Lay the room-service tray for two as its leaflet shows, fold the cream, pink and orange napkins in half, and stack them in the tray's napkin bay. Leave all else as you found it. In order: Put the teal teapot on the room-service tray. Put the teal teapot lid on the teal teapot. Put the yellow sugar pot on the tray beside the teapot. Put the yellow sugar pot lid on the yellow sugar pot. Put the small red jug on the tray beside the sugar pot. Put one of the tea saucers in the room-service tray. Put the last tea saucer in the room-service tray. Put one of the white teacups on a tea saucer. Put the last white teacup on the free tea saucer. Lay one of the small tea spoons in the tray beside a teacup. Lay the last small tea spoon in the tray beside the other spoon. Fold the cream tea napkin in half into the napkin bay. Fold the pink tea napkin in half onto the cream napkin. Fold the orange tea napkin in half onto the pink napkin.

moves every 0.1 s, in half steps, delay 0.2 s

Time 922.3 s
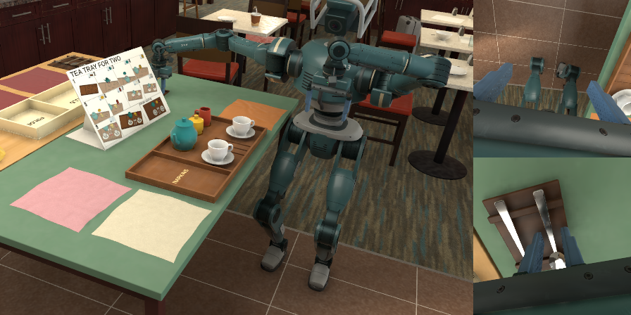C529 R427697745500600500596499472026e500629749 L585638577500600499410501544110e659594573

hold
R500498500
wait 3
R502502502
R500504500
R500506500
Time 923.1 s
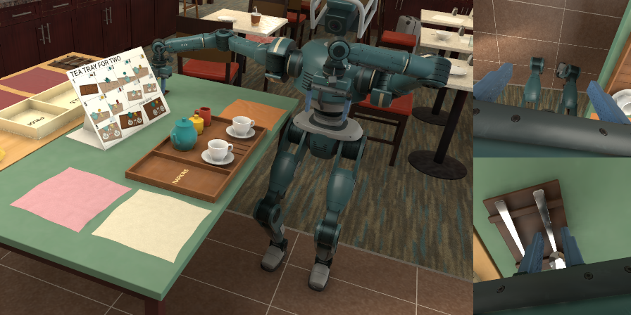C529 R427696745500600500596499472026e500629749 L585638577500600499410501544110e659594573

R500508500
R500506500
hold
hold
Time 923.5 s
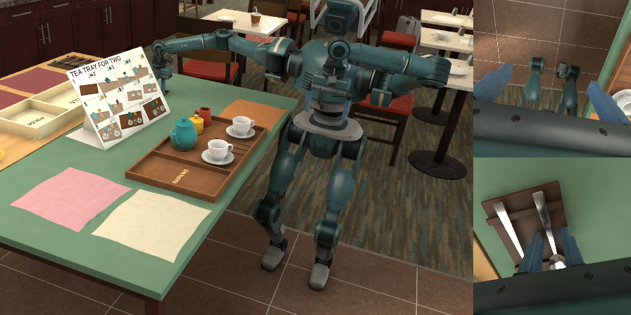C529 R427698745501600500596499472026e500629749 L585638577500600499410501544110e659594573

hold
R500500500500498500495
hold
R500500500500500500495
R500500500500500500495
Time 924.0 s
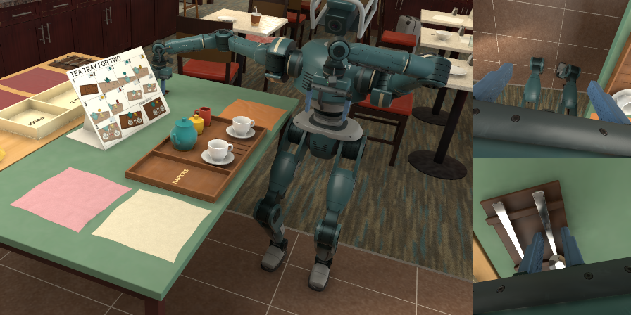C529 R427698745500600500596499472022e500629749 L585638577500600499410501544110e659594573

hold
hold
R500500500500500500495
hold
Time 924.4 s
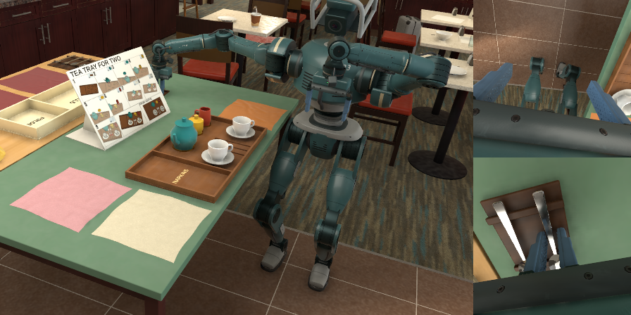C529 R427698745500600500596499472016e500629749 L585638577500600499410501544110e659594573

R500500500500500500497
hold
R500500500500500500497
hold
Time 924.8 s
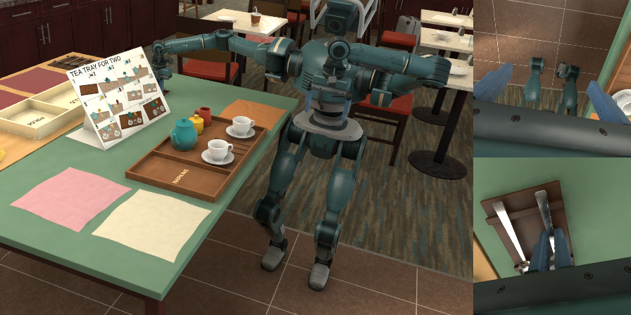C529 R427698745500600500596499472008e500629749 L585638577500600499410501544110e659594573

hold
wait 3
R502490500
R502476500e507500507
R504460501e509498506
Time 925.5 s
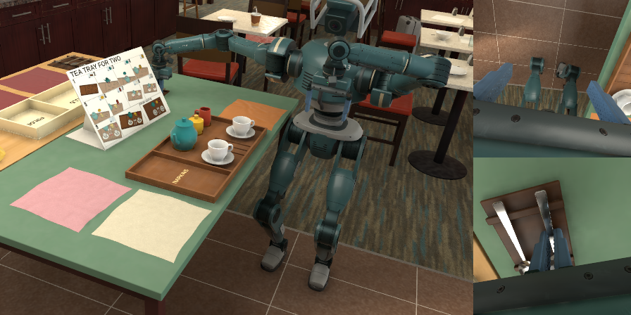C529 R427697745500600500596499472007e500629749 L585638577500600499410501544110e659594573

R506446499
R515432499
R526424493500502500500
R544434484500514500500
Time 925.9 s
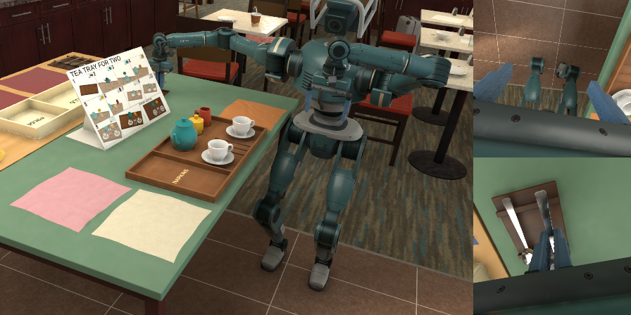C529 R428688745500600500596500472007e502628750 L585638577500600499410501544110e659594573

R562450474500524500500e554490537
R576468468500530500500
R580480465500530498500
R580484457498530498500
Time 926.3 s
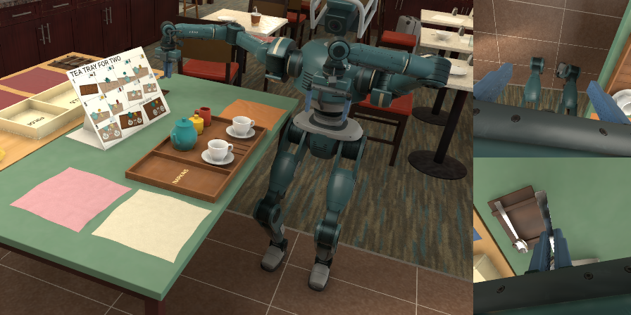C529 R441674740499600500591501458007e514623759 L585638577500600499410501544110e659594573

R577488452498530498500e547496522
R572492445498532498500e536500515
R563494437498534498500e528498512
R558496432498536498500e513498505
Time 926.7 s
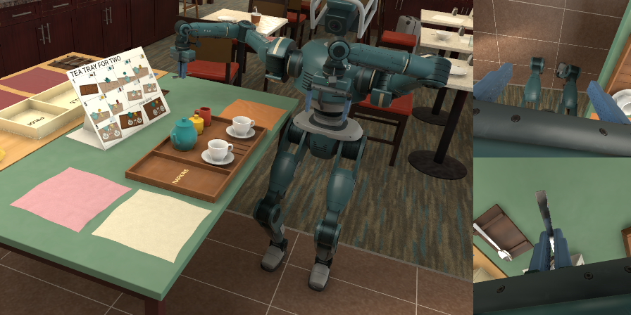C529 R458671730500600500579500438007e525622764 L585638577500600499410501544110e659594573

R555498427500536498500e505500503
R553498427500534500500
R553498429498534500500
R553498429498534498500
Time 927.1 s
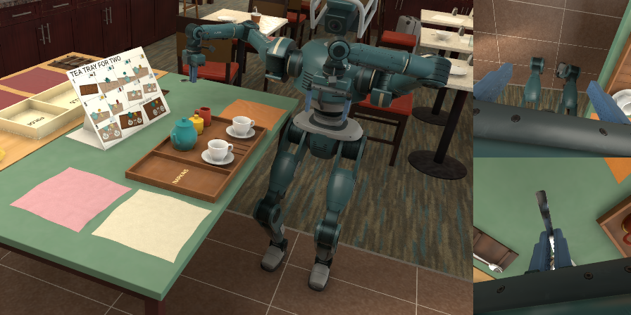C529 R470670715499600500560501420007e526621765 L585638577500600499410501544110e659593573

R553498427500534498500
R553498427500534500500e474494489
R553498427500536500500e466502487
R549498428500536500500
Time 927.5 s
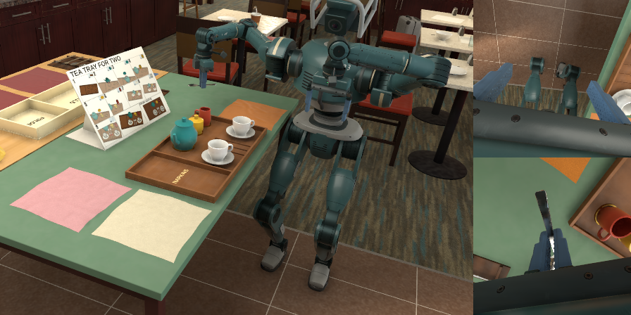C529 R481669701500600500540501408007e524619763 L585638577500600499410501544110e659593573

R545498425498534498500
R540500420498528498500
R533500415500524500500
R528502412500522500500
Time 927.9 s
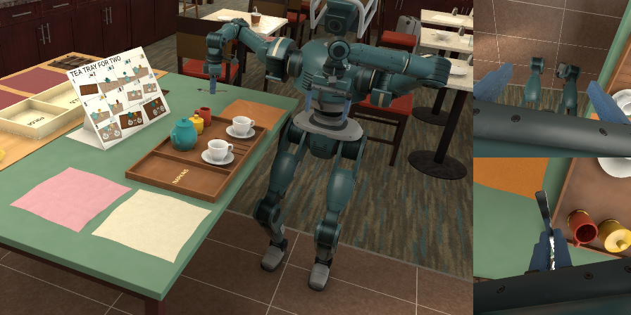C529 R492669685500600500516500401007e514618758 L585638577500600499410501544110e659594573

R524502411500520500500
R521502413500520500500
R522502411500522500500
R522502411498522500500
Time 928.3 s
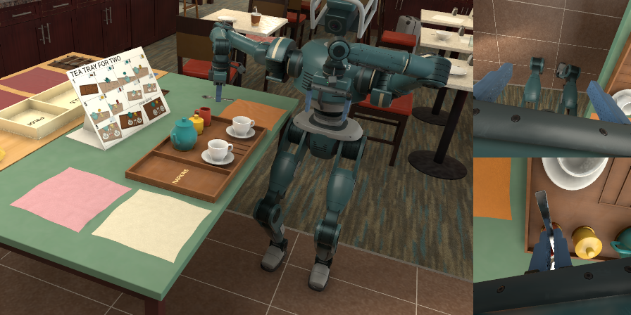C529 R498669666500600500500500400007e495620743 L585638577500600499410501544110e659594573

R522502411498520500500
R522504411500520500500
R522504411500520500500e470534384
R522504411500520500500e481522390
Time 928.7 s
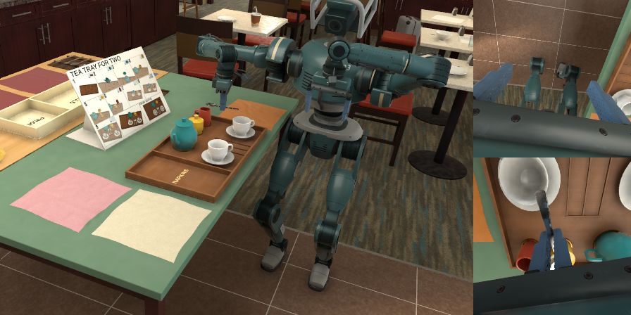C529 R503670646500600500485500401007e481629719 L585638577500600499410501544110e659594573

R521508413500520500500e492522394
R519530424500516500500
R516552442500512502500
R508560469
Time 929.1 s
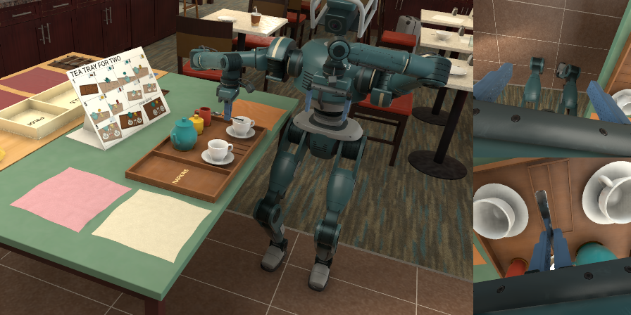C529 R508673625500600501469501405007e477637690 L585638577500600499410501544110e659593573

R502558490498502500500
R500546500
R500530502
R500514502
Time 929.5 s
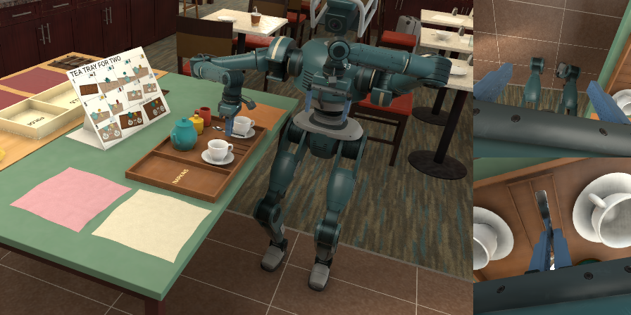C529 R510684621500600500466500406007e477642687 L585638577500600499410501544110e659593573

hold
hold
hold
R500506498
R500514498
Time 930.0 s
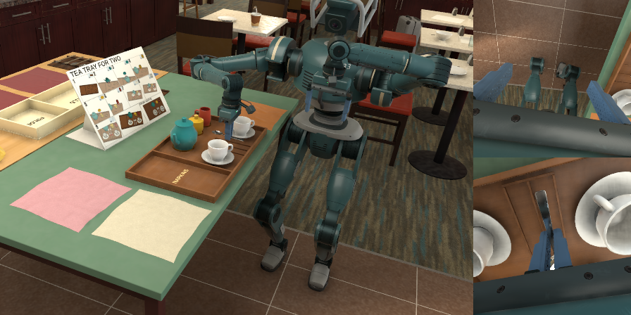C529 R510687621500600500466500406007e478643688 L585638577500600499410501544110e659593573

R502520498
R504524499
R504526499
R502524498
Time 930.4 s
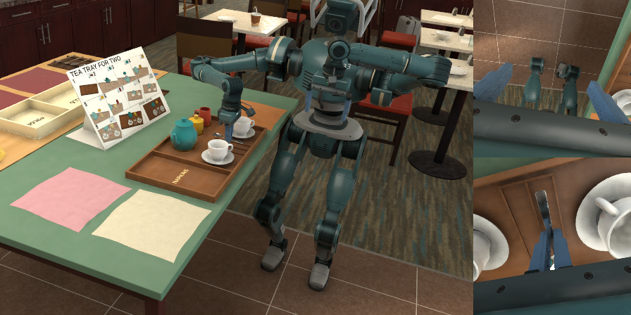C529 R510690621500600500466500406007e478644688 L585638577500600499410501544110e659593573

R500522500
R500518500
hold
R500502500
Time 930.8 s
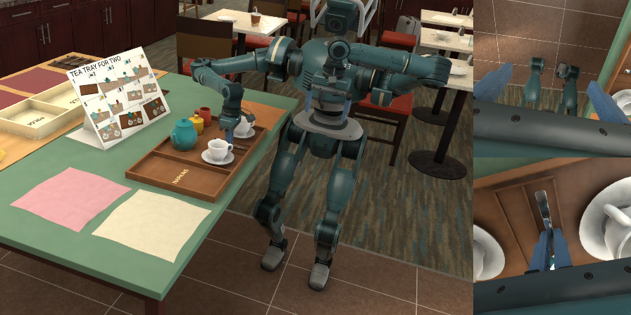C529 R510696621500600500466500406007e478646688 L585638577500600499410501544110e659593573

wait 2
R500502500
R500504500
R500504500
R500506500
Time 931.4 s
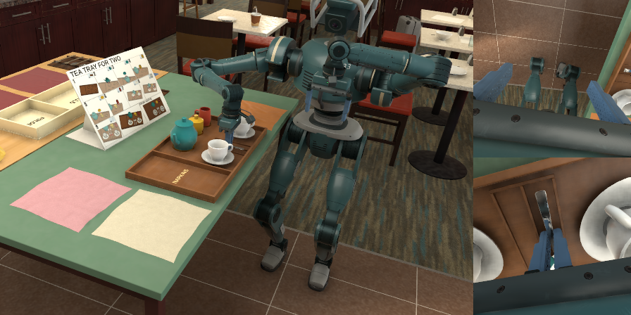C529 R510696621500600500466500406007e478646688 L585638577500600499410501544110e659593573

hold
hold
hold
R500500500500500500513
